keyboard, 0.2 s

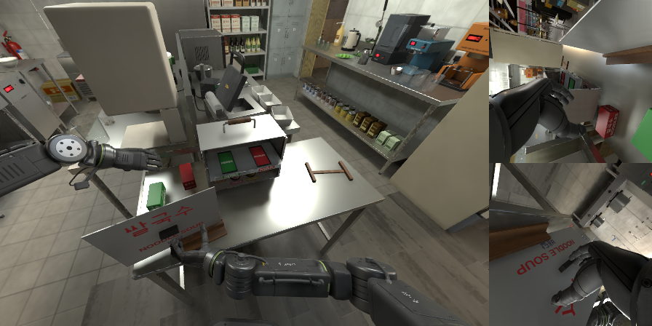R -159 524 223, -42 14 90, -83 34 -44, 70, tips 13 -2 105, 18 80 105, 3 80 105, -11 81 102, -23 79 90. L -313 412 398, -2 82 57, -100 -1 -2, 50, tips 12 -8 105, 18 -70 106, 3 -70 106, -11 -70 102, -23 -72 92. Base. Camera 671, 0 70 72, 100 0 0

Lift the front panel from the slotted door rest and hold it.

R> a25 f7 s9 k3 j9
